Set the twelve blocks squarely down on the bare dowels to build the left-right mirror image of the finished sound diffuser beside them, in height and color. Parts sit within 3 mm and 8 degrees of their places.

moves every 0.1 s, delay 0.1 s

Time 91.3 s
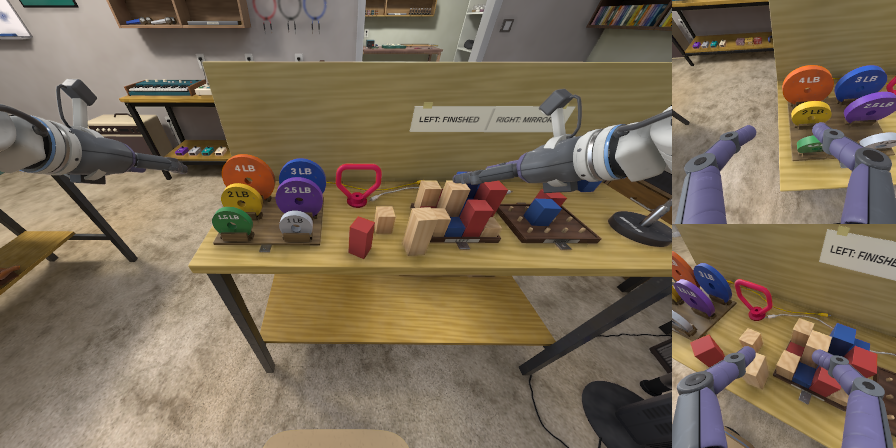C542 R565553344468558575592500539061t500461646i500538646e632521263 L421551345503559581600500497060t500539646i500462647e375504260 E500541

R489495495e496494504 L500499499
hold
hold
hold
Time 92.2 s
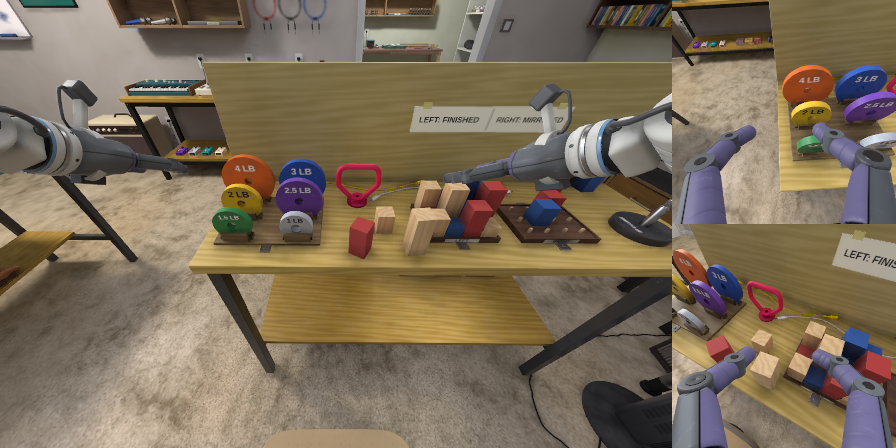C542 R559552342465558574590500543061t500461646i500538646e630517264 L421551346503559581600500496060t500539646i500462647e375505260 E500541

B498514490
B498517487
B497521485
B497525482
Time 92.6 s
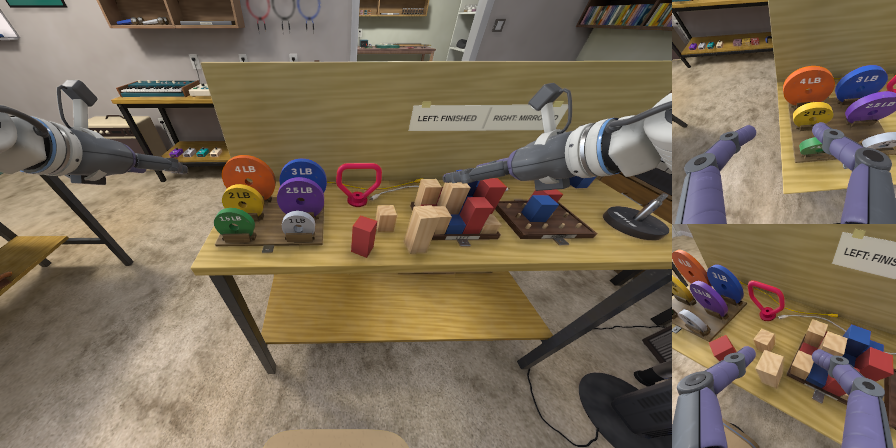C542 R559552342465558573591500543061t500461646i500538646e629517263 L421551346503559581600500497060t500539646i500462647e374505260 E500541

B496529479
B496533477
B496536474
B496538472
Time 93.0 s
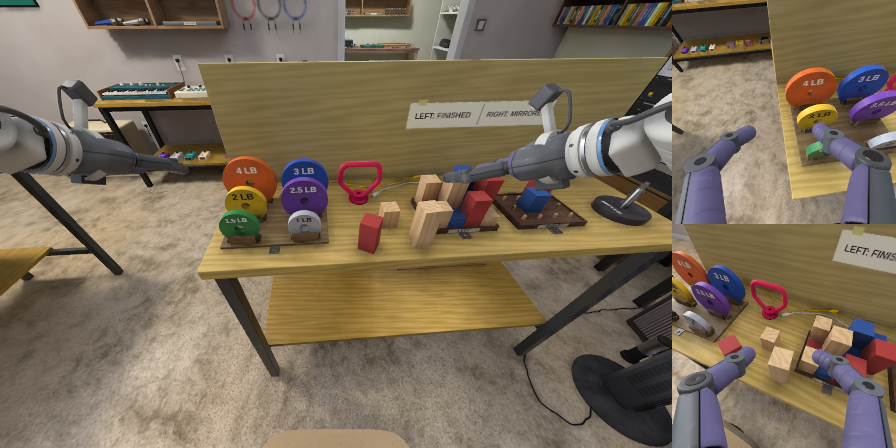C542 R559552342465558574591500543061t500461646i500538646e629517264 L421551346503559581600500497060t500539646i500462647e375505260 E500541

B495543469
B495547467
B494550464
B494553462
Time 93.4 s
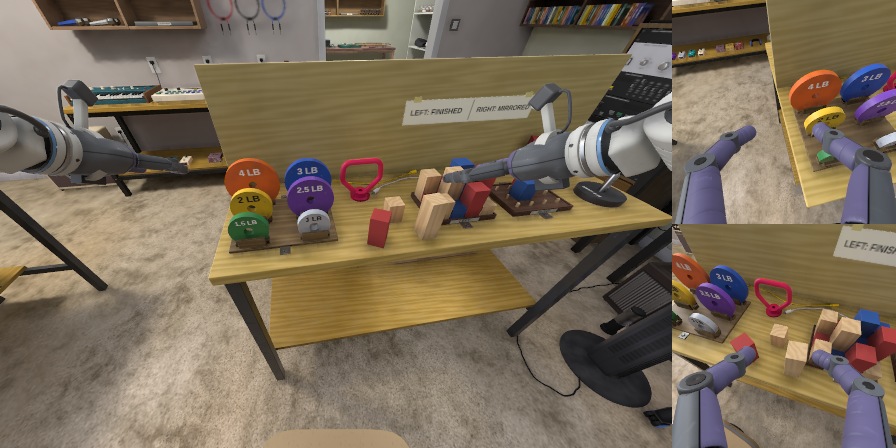C542 R559552342465558574591500543061t500461646i500538646e629517264 L421551346503559581600500497060t500539646i500462647e375505260 E500541

B494555461
B494556459
B494560456
B494563455
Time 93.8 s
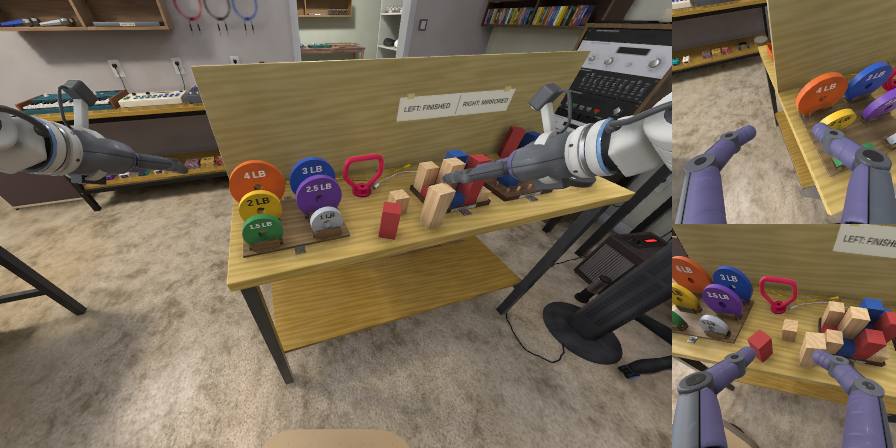C542 R559552342465558574591500543061t500461646i500538646e630517265 L421551346503559581600500496060t500539646i500462647e375505260 E500541

B494565454
B494566453
B493568452
B493570450
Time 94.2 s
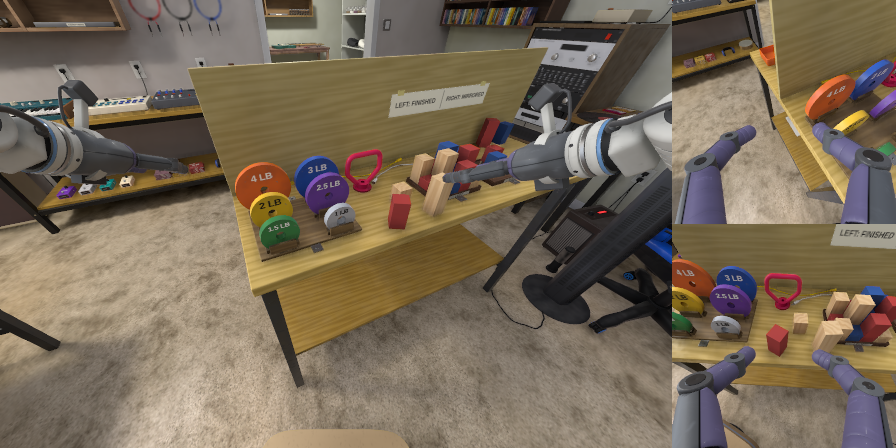C542 R559552342465558574590500543061t500461646i500538646e630517265 L421551346503559581600500497060t500539646i500462647e375505260 E500541

B493572448
B494572448
B494572448
B493573448
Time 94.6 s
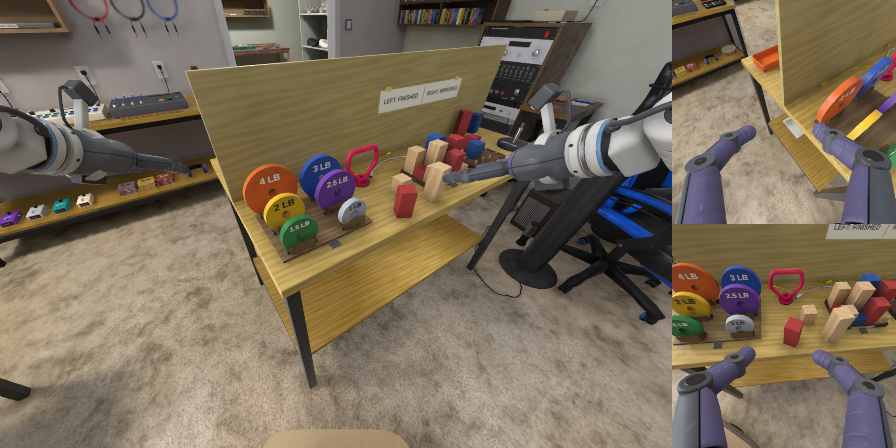C541 R559552342465558574590500543061t500461646i500538646e630517265 L421551346503559581600500497060t500539646i500462647e375505260 E500541

B493575446
B493576445
B493575447
B493574448
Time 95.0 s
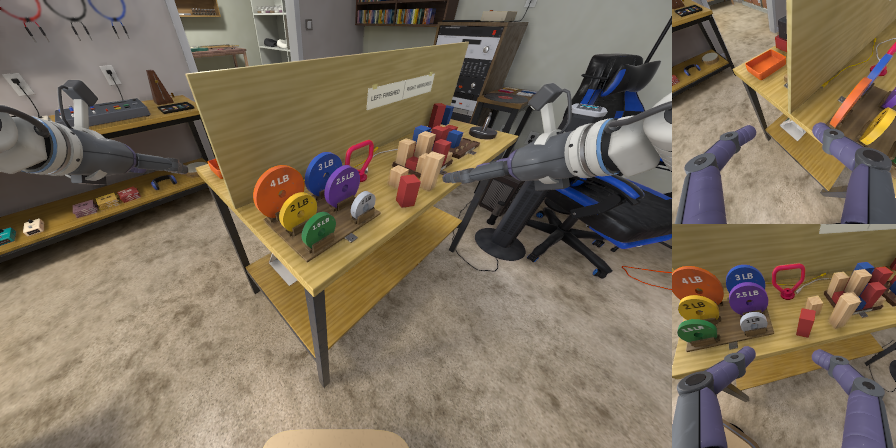C541 R559552342465558574590500543061t500461646i500538646e630517265 L421551346503559581600500497060t500539646i500462647e375505260 E500541

B493575446
B493573447
B493572448
B494572448
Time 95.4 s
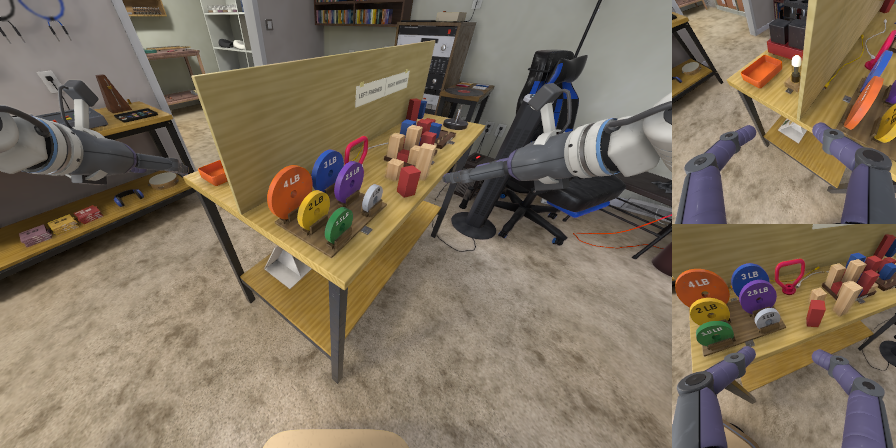C541 R559552342465558574591500543061t500461646i500538646e630517265 L421551346503559581600500497060t500539646i500462647e375505260 E500541

B494572448
B493571449
B493568452
B493567452
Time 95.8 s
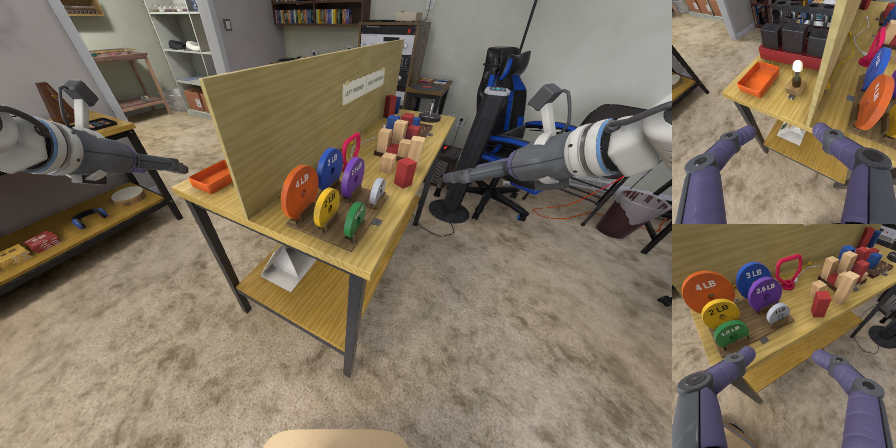C542 R559552342465558574591500543061t500461646i500538646e630517265 L421552346503559581600500497060t500539646i500462647e376505260 E500541

B494564454
B494563455
B494561456
B494559458
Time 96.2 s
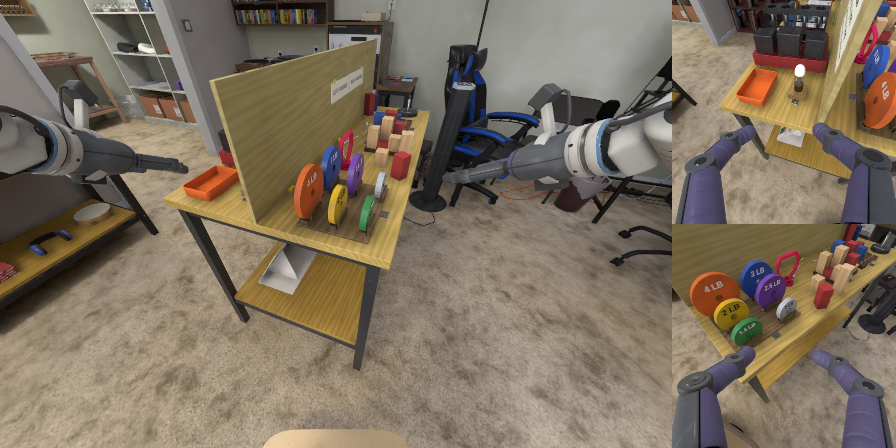C541 R559552343465558574591500543061t500461646i500538646e627517262 L421551346503559581600500496060t500539646i500462647e373505262 E500541

B494555460
B495552462
B495549465
B495546467
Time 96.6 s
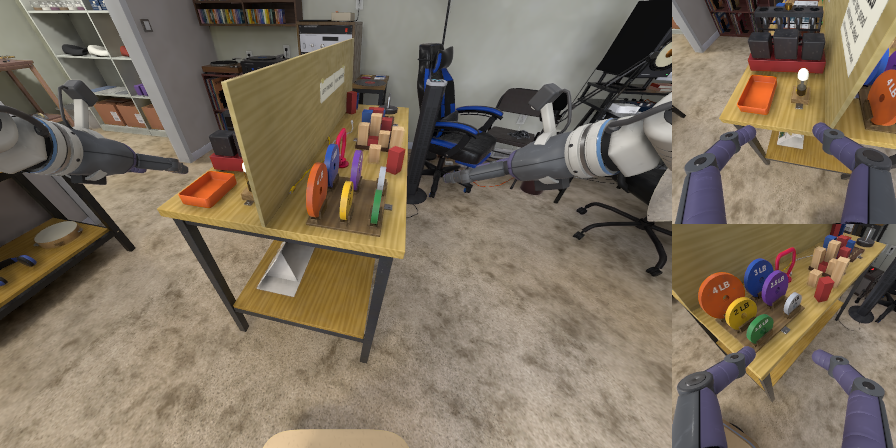C541 R559552342465558574591500543061t500461646i500538646e630517265 L421551346503559581600500496060t500539646i500462647e376505260 E500541

B495543469
B495539472
B496536474
B497532477
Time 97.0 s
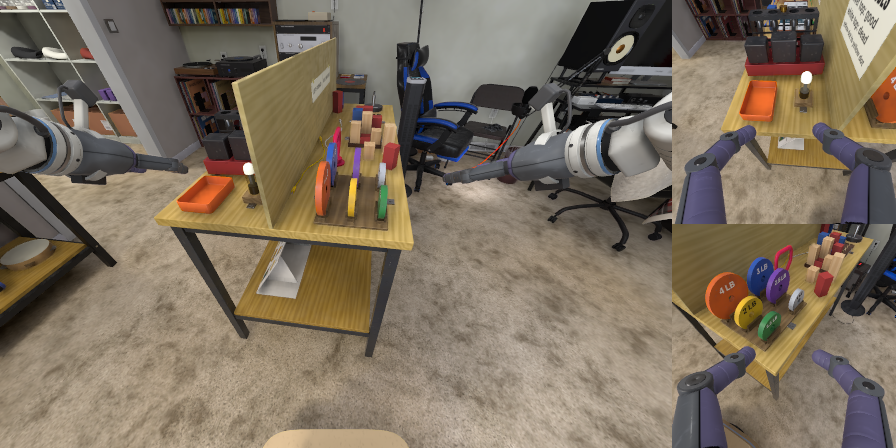C542 R559552342465558574591500542061t500461646i500538646e628517263 L421551346503559581600500496060t500539646i500462647e374505261 E500541

B497529479
B496526482
B497521485
B498517487
